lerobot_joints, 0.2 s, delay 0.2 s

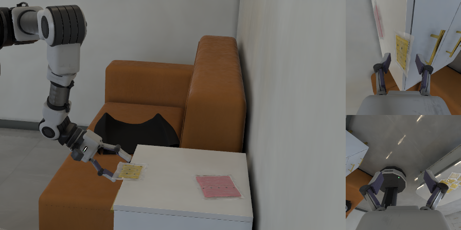R joints 125 0 67 0 -58 0, 680 -248 192, 0 0 -100, 0 -100 0, 96. L joints 104 -11 131 45 74 -66, 464 345 12, 60 61 -52, -36 -37 -86, 62. Torso joints 518. Camera 1651 -519 643, -71 63 -30, 65 76 6
{"right_j1.pos": 125.5, "right_j2.pos": 0.0, "right_j3.pos": 67.1, "right_j4.pos": 0.0, "right_j5.pos": -58.3, "right_j6.pos": 0.0, "right_grip.pos": 100, "left_j1.pos": 104.5, "left_j2.pos": -10.6, "left_j3.pos": 130.7, "left_j4.pos": 45.1, "left_j5.pos": 74.2, "left_j6.pos": -65.8, "left_grip.pos": 65, "t1.pos": 518.2}

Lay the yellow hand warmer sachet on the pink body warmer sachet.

{"right_j1.pos": 125.5, "right_j2.pos": 0.0, "right_j3.pos": 67.1, "right_j4.pos": 0.0, "right_j5.pos": -58.3, "right_j6.pos": 0.1, "right_grip.pos": 100, "left_j1.pos": 103.9, "left_j2.pos": -9.7, "left_j3.pos": 129.9, "left_j4.pos": 44.8, "left_j5.pos": 74.8, "left_j6.pos": -66.5, "left_grip.pos": 65, "t1.pos": 518.3}
